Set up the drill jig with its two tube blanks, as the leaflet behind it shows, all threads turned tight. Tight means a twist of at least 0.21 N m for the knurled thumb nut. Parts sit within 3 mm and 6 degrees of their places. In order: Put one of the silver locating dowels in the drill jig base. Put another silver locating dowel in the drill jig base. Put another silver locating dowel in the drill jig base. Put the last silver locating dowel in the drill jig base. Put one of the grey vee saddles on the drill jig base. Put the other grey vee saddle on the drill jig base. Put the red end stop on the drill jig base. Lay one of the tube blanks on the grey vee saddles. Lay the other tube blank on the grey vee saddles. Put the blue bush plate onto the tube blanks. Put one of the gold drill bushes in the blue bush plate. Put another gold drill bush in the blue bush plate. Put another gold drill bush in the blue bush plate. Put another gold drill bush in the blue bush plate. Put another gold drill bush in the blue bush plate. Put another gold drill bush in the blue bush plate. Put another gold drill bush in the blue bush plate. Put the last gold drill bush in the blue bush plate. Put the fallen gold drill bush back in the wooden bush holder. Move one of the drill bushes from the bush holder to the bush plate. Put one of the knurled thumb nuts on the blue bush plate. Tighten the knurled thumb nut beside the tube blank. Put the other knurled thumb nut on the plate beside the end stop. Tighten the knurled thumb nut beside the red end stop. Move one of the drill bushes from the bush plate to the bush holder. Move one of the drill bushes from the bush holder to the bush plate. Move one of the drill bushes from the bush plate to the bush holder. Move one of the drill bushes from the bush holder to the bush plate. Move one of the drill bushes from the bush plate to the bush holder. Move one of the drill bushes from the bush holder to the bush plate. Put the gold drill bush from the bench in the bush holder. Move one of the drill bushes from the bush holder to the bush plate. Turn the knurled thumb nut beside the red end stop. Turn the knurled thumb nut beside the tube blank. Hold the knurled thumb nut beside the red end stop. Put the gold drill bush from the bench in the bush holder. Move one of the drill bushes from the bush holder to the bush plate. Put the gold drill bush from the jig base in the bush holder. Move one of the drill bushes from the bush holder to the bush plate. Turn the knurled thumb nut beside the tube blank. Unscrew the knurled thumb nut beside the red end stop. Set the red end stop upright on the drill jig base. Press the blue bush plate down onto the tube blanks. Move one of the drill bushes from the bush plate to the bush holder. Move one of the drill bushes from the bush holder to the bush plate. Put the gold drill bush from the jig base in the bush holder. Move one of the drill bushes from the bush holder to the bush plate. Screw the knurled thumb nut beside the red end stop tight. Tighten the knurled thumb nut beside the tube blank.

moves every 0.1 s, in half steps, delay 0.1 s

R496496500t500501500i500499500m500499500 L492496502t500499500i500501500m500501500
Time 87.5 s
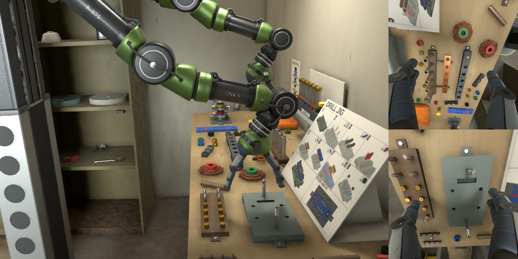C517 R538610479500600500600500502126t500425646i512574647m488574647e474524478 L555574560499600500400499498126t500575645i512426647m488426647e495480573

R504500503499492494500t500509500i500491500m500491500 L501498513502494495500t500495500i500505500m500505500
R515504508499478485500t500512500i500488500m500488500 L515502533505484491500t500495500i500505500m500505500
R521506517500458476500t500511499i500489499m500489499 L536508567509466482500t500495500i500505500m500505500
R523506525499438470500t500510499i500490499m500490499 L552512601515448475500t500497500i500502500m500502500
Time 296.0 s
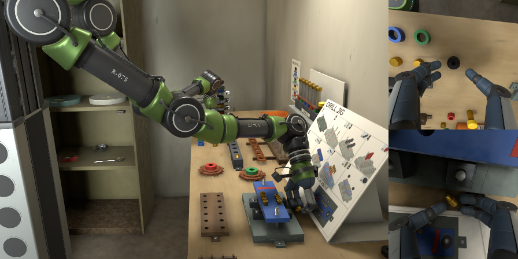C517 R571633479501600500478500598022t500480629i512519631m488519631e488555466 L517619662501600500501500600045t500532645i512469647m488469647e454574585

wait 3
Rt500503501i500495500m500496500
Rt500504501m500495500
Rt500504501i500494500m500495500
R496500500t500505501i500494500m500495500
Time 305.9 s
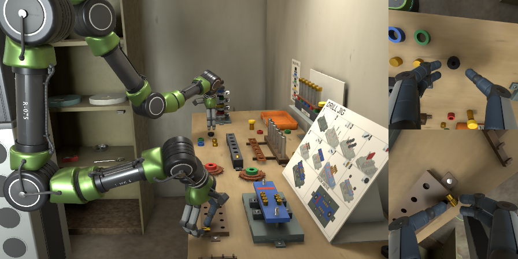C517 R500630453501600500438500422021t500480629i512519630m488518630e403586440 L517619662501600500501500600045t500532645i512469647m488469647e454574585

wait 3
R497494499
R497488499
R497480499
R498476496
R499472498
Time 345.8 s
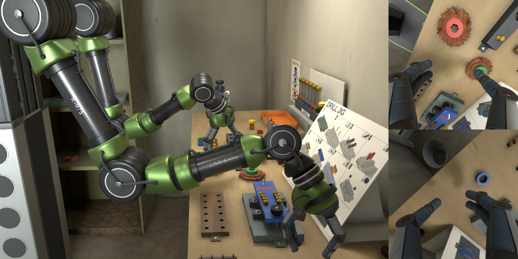C517 R559617413499600500417499555046t500468645i512531646m488531647e459580435 L521607541500600499587500549078t500548646i512453647m488453647e429588548

R555504494499492498500 L484506640500472500500
R532502498 L486504626502476499500
L489504607502478499500
R504500500499498498500 L491502584502484499500
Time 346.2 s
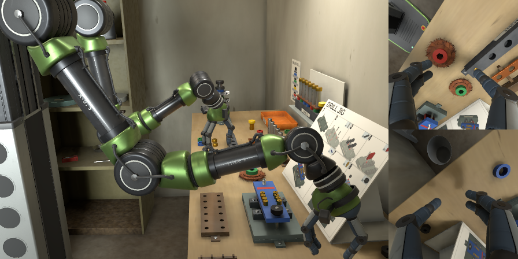C517 R568618412500600500414500551046t500468645i512531646m488531647e468576433 L519608562500600499579501561078t500548646i512453647m488453647e426588550

R500498500 L491502562502488499500
L494500538
L496500520
hold
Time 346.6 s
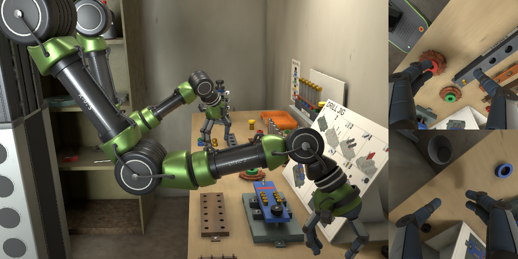C517 R568618412500600500414500551046t500468645i512531646m488531647e468575433 L518608572500600499575500566078t500548646i512453647m488453647e426588551

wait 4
R498498501
L499500498
hold
hold
R498498501
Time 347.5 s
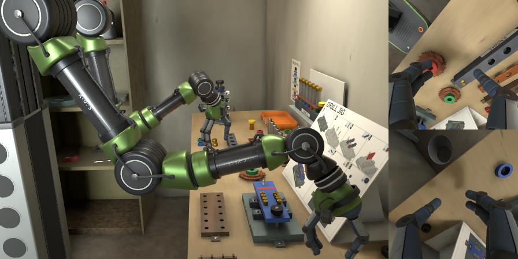C517 R568618412500600500414500551046t500468645i512531646m488531647e468575433 L518608572500600500575500566078t500548646i512453647m488453647e426588551

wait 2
B503503500
B512512500
B523523500
B530530500
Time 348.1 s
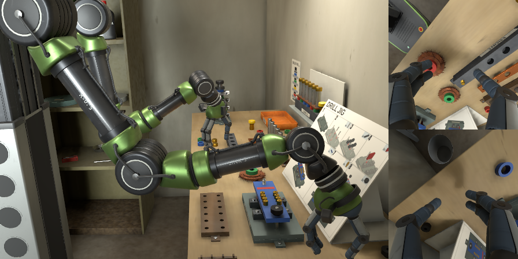C517 R569618413501600500414501551046t500468645i512531646m488531647e470575435 L519608573501600500575499566078t500548646i512453647m488453647e428588553

B528528500
B520520500
hold
hold
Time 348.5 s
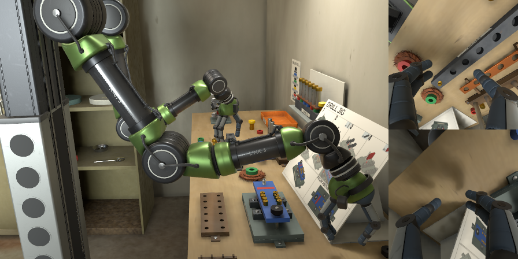C517 R582619426500600499414500551046t500468645i512531646m488531647e480575446 L532610586500600499575501566078t500548646i512453647m488453647e438588564

hold
hold
hold
hold
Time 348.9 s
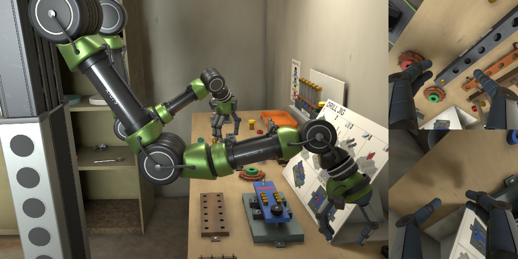C517 R579618424501600500414501551046t500468645i512531646m488531647e480576446 L529607583501600500575499566078t500548646i512453647m488453647e438588564

hold
hold
hold
hold
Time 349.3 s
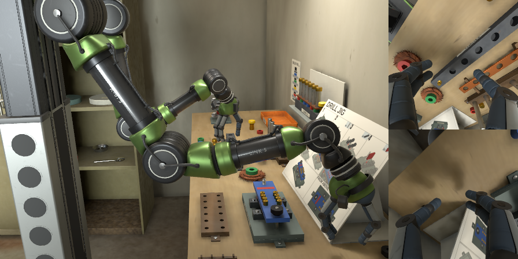C517 R581618425500600499414500551046t500468645i512531646m488531647e480575446 L531609585500600500575500566078t500548646i512453647m488453647e438588564

hold
hold
hold
hold
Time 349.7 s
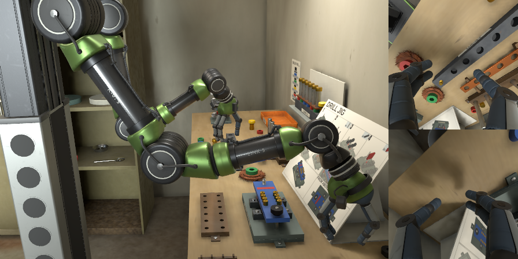C517 R580618425500600500414500551046t500468645i512531646m488531647e480575446 L530608585500600500575500566078t500548646i512453647m488453647e438588564

R521498501
R545498501
R578498501
R598500502
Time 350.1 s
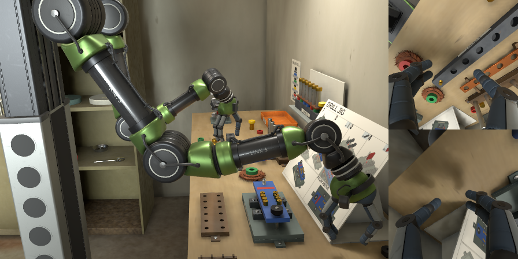C517 R583618425500600500414500551046t500468645i512531646m488531647e482574446 L530608585500600500575500566078t500548646i512453647m488453647e438588564

R603498502
R595498504
R574496503
R554496501
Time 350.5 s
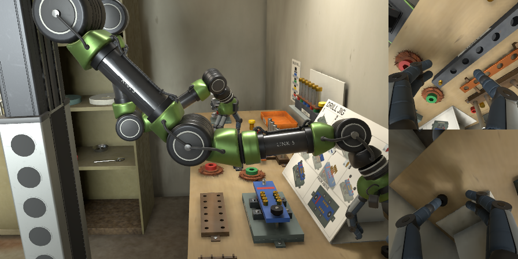C517 R598619425500600500414500551046t500468645i512531646m488531647e497563445 L531609585500600500575500566078t500548646i512453647m488453647e438588564

R531496501
hold
hold
hold
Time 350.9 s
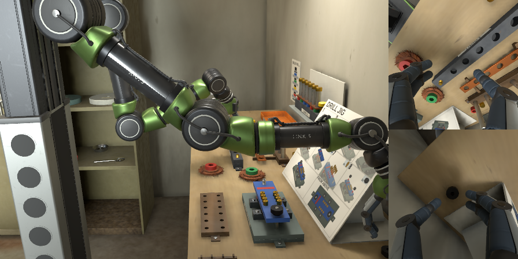C517 R605618425500600500414500551046t500468645i512531646m488531647e504556445 L530608585500600500575500566078t500548646i512453647m488453647e438588564

hold
R497514499
R497528499
R496544500
R497548499
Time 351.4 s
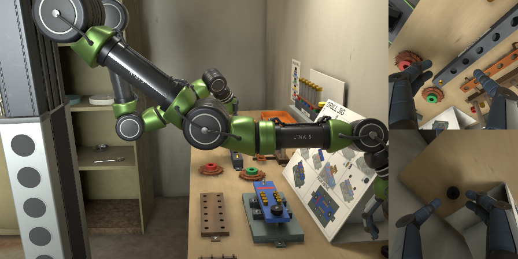C517 R605620425500600500414500551046t500468645i512531646m488531647e504555445 L530608585500600500575500566078t500548646i512453647m488453647e438588564

R496544502
R498534501
R496520502502500499500
hold
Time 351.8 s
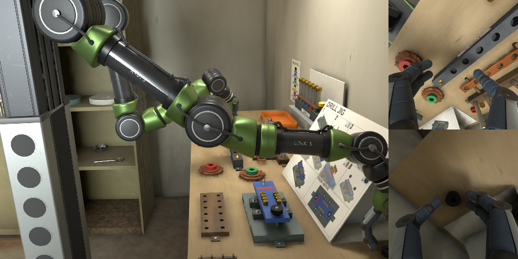C517 R605627425500600500414500551046t500468645i512531646m488531647e506554444 L530608585500600500575500566078t500548646i512453647m488453647e438588564

R496502500
hold
hold
hold
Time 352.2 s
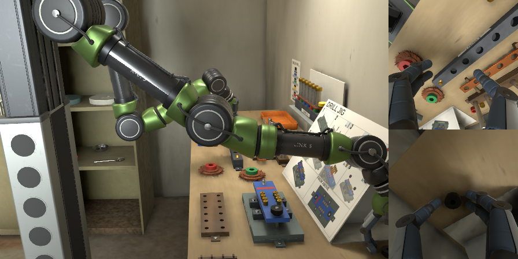C517 R605629425500600500414500551046t500468645i512531646m488531647e506553444 L530608585500600500575500566078t500548646i512453647m488453647e438588564

Rt500504500i500496500m500495500
Rt500505500i500495500
Rt500505500m500494500
Rt500505500i500495500m500494500
Rt500505500i500496500m500494500
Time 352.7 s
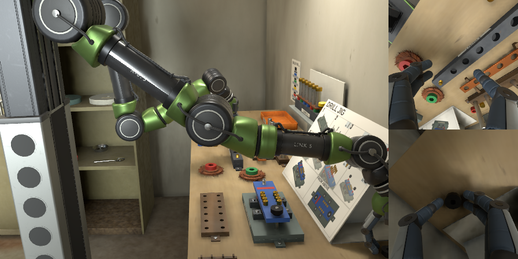C517 R605629425500600500414500551036t500473645i512527646m488526647e506553444 L530608585500600500575500566078t500548646i512453647m488453647e438588564

Rt500505500i500496500m500494500
Rt500505500i500496500m500494500
Rt500505500i500496500m500494500
Rt500500499i500496500m500499500
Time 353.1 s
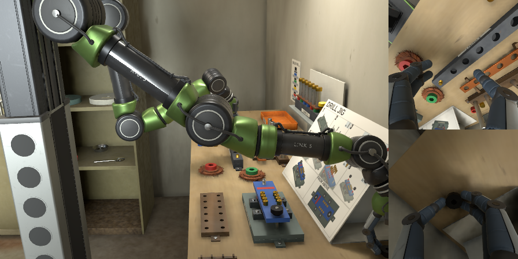C517 R605629425500600500414500551025t500478646i512522646m488519647e506553444 L530608585500600500575500566078t500548646i512453647m488453647e438588564

Rt500502499i500499500m500498499
Rt500506498i500497499m500495498
Rt500510497i500495498m500493497
R497494499t500511497i500494498m500492498
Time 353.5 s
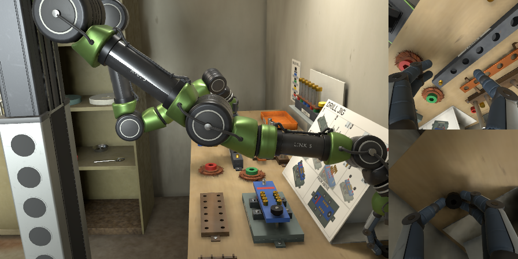C517 R605629425500600500414500551023t500479645i512521646m488518647e506553444 L530608585500600500575500566078t500548646i512453647m488453647e438588564

R496472495m500492498
R489442490i500493498
R473408484m500491497
R449388486
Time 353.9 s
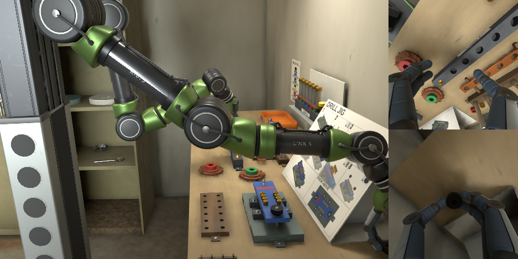C517 R605625424500600500414500551022t500480645i512521646m488518647e505555444 L530608585500600500575500566078t500548646i512453647m488453647e438588564

R421388502501494502500
R395406525500490504500
R380434554501484506500
R373460578502480508500
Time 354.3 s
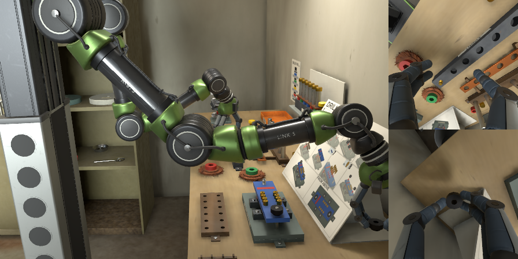C517 R594609425500600500413500549022t500480645i512521646m488518647e495565444 L530608585500600500575500566078t500548646i512453647m488453647e438588564

R378480597502478510500
R383494608502478510500
R393502621502478510500
R404504629502478510500
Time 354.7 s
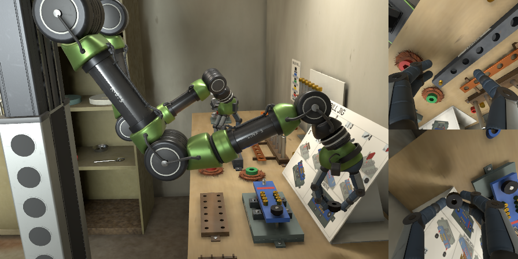C517 R576605439496600501408496539022t500480645i512521646m488518647e481575449 L530608585500600500575500566078t500548646i512453647m488453647e438588564

R416500637502478510500
R429496644502478510500
R442488649502476510500
R454480650502478508500
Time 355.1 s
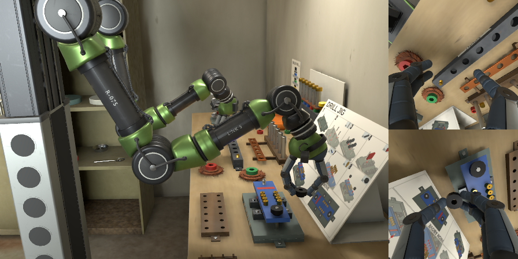C517 R564605457492600501405492529022t500480645i512521646m488518647e472580456 L530608585500600500575500566078t500548646i512453647m488453647e438588564

R459476648502478508500
R457476639501482506500
R448492615
R439510586
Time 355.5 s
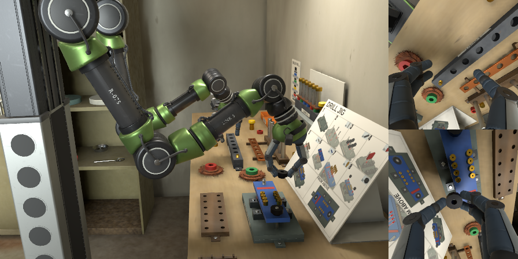C517 R557602482488599500402488517022t500480645i512521646m488518647e471580463 L530609585500600500575500566078t500548646i512453647m488453647e438588564

R445526552501498502500
R456530528
R475524512
hold
